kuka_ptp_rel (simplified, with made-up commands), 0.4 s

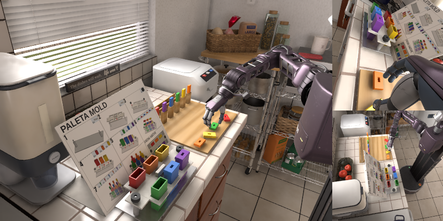R joints 104 79 -118 132 77 -41 15, 385 -192 103, -4 6 -100, 74 67 1, 42, tips 13 12 104, 20 67 105, 6 67 105, -8 34 56, -18 33 50. Torso joints 728. Base. Camera 353 724 643, 22 -85 -48, -96 -27 3

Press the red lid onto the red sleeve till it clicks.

PTP_REL {A1 -2.85, A2 15.28, A3 1.01, A4 -5.56, A5 8.38, A6 -0.03, A7 -14.83}
GRIP(44.2)
